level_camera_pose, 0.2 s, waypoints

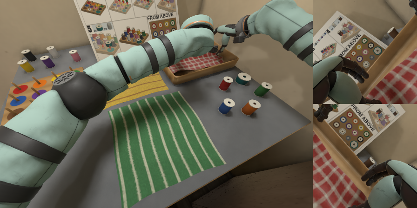R 244 263 499, -10 97 22, -42 -24 87, 53, tips 13 6 105, 18 72 106, 3 72 105. L 72 263 457, -9 93 36, 22 37 -90, 44, tips 13 -11 104, 18 -68 105, 4 -68 105. Base. Head 0 28. Camera 314, 0 80 60, 100 0 0
R561566375490597522458476587053t500500500i500500500m500500500 L518566364491593536522537410044t500500500i500500500m500500500 B500500500 E500500

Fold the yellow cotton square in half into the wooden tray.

R561560374490597521458477588053 L519560362492593535522536409044t500501500m500499500
